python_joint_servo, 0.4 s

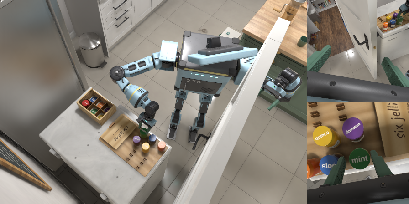R joints 88 66 -91 127 -127 83 93, 425 -330 957, 36 -19 -91, -48 -88 0, 54. L joints 22 62 59 141 -65 95 -15, 269 338 1285, 67 -55 -50, -74 -54 -39, 110. Torso joints 495. Base. Camera 1090 -185 2589, -48 -6 -88, -17 98 2
right.servo_j([1.543, 1.150, -1.583, 2.212, -2.224, 1.451, 1.629])
right.gripper.move(0.054)
left.servo_j([0.389, 1.080, 1.027, 2.455, -1.138, 1.652, -0.261])
left.gripper.move(0.110)
torso.move(0.495)
base.move(0.000, 0.000, 0.000)

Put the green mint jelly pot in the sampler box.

right.servo_j([1.515, 1.146, -1.591, 2.204, -2.247, 1.432, 1.647])
right.gripper.move(0.066)
left.servo_j([0.389, 1.080, 1.026, 2.455, -1.139, 1.651, -0.261])
